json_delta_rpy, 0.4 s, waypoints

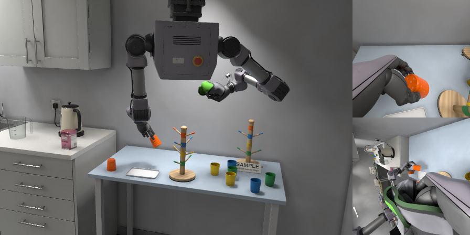R 314 -188 1312, -49 86 14, 45 39 -80, 3, tips 17 31 125, 21 50 126, 5 47 126, -12 43 55, -28 41 51. L 432 118 993, -39 -50 -77, -92 20 34, 43, tips 15 -18 124, 23 -75 125, 5 -75 125, -12 -43 56, -28 -40 51. Base. Camera -1498 201 1568, 97 -11 -22, -11 -99 3

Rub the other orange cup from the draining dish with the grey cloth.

{"right": {"position": {"x": -1.6, "y": 1.2, "z": 19.1}, "rotation": {"roll": 4.8, "pitch": -27.0, "yaw": 6.4}, "grip": 0.00, "thumb": {"thumb_x": -1.4, "thumb_y": 11.5, "thumb_z": -3.1}, "index": {"index_x": -1.0, "index_y": -7.9, "index_z": -3.0}, "middle": {"middle_x": 0.0, "middle_y": -5.1, "middle_z": -2.9}, "ring": {"ring_x": 0.1, "ring_y": 0.0, "ring_z": -0.1}, "little": {"little_x": 0.3, "little_y": -0.4, "little_z": 0.4}}, "left": {"position": {"x": 35.0, "y": -28.8, "z": 28.6}, "rotation": {"roll": -7.5, "pitch": 13.6, "yaw": 7.5}, "grip": 0.29, "thumb": {"thumb_x": 3.2, "thumb_y": -29.0, "thumb_z": -7.1}, "index": {"index_x": -0.9, "index_y": 15.3, "index_z": -3.0}, "middle": {"middle_x": 0.0, "middle_y": 14.3, "middle_z": -4.1}, "ring": {"ring_x": 0.1, "ring_y": 0.4, "ring_z": 0.0}, "little": {"little_x": 0.2, "little_y": -0.1, "little_z": 0.0}}}
